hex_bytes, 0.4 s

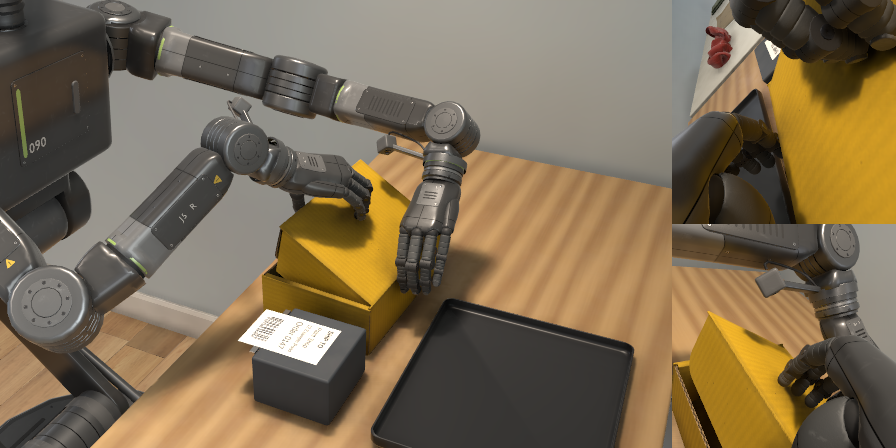R -1 611 1081, 16 92 35, 95 -24 19, 67, tips 17 4 125, 21 86 125, 4 86 125, -13 81 122, -28 83 109. L 130 688 1020, 5 98 -18, 43 14 89, 73, tips 14 -3 124, 21 -91 126, 3 -91 125, -13 -91 122, -28 -93 108. Base. Camera 753, 0 51 86, 100 -1 0

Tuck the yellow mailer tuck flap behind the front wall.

7E47B989873480A7BF7678008008008008008008008008008008008008008008008008008008008008003D58127F77F7800800800800800800800800800800800800800800800
